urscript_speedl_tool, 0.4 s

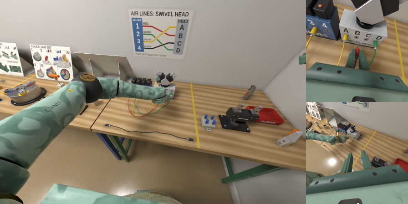R 381 99 252, -40 64 65, 85 0 53, 26. L 57 469 521, 15 68 72, 98 0 -20, 13. Base. Camera 1435, 0 71 70, 100 0 0

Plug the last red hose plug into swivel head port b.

speedl(in_tool([0.000, 0.000, 0.000, 0.00, 0.00, 0.00]), a=5) # right
rq_move(194) # right
speedl(in_tool([0.001, -0.011, 0.012, 0.01, 0.00, -0.01]), a=5) # left
rq_move(255) # left
set_base([0.000, 0.000, 0.000])
